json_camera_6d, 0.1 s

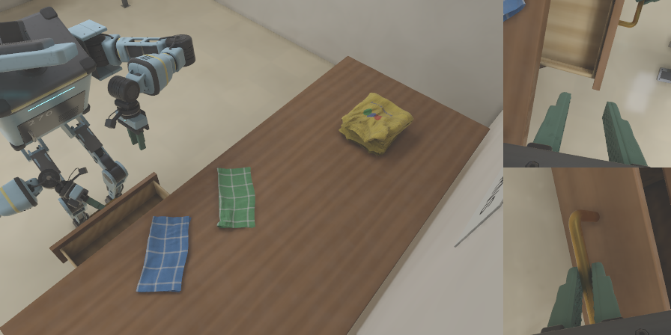R -560 153 1378, 80 53 28, 44 -20 -87, 12. L -386 -82 1248, 0 75 66, -75 -44 50, 35. Base. Camera 1903, 4 -61 -79
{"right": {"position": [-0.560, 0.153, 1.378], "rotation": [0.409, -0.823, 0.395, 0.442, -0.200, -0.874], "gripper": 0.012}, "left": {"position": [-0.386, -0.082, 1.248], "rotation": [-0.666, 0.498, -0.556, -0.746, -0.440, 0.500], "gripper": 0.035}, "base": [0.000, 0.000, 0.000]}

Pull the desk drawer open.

{"right": {"position": [-0.565, 0.147, 1.382], "rotation": [0.407, -0.831, 0.380, 0.444, -0.184, -0.877], "gripper": 0.000}, "left": {"position": [-0.386, -0.083, 1.248], "rotation": [-0.666, 0.498, -0.555, -0.746, -0.440, 0.501], "gripper": 0.035}, "base": [0.000, 0.000, 0.000]}
